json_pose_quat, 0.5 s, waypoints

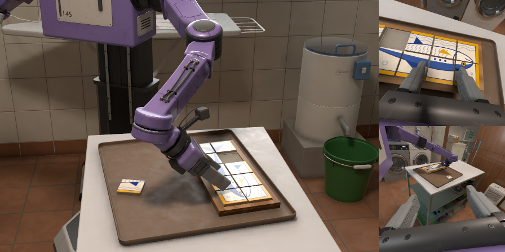R 321 -207 305, 22 95 -23, 93 -13 34, 94. L 497 573 46, -44 57 -69, 79 61 0, 63. Camera 1464 895 643, -84 -34 -42, -38 93 1
{"right": {"position": [0.321, -0.207, 0.305], "rotation": [0.295, -0.515, -0.590, -0.548], "gripper": 0.094}, "left": {"position": [0.497, 0.573, 0.046], "rotation": [0.352, -0.406, -0.825, -0.174], "gripper": 0.063}}

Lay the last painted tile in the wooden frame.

{"right": {"rotation": [0.295, -0.516, -0.589, -0.548]}, "left": {"position": [0.509, 0.529, 0.071], "rotation": [0.309, -0.579, -0.711, -0.254], "gripper": 0.067}}
